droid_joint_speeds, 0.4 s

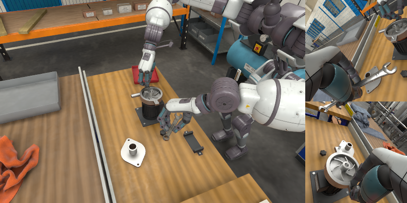R joints 138 42 -111 103 85 -42 20, 786 -71 886, 1 -2 -100, 71 70 -1, 7, tips 21 42 153, 30 69 155, 5 70 155. L joints 132 64 -98 101 91 -44 -10, 818 300 942, 21 3 -98, -70 70 -13, 10, tips 21 -43 153, 29 -73 154, 6 -74 154. Torso joints 321. Base. Camera 1071 723 1528, -27 -68 -68, -93 36 2

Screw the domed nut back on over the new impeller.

[0.03, 0.00, 0.00, 0.01, 0.02, -0.01, 0.00, 1.00, 0.004, 0.039, -0.013, -0.001, -0.016, -0.009, 0.002, -0.003, -0.005, 0.00, 0.00, 0.00, 0.00, 0.00, 0.00, 0.00, 1.00, 0.000, 0.000, 0.000, 0.000, 0.000, 0.000, 0.000, 0.000, 0.000, -0.002, 0.000, 0.000, 0.000]
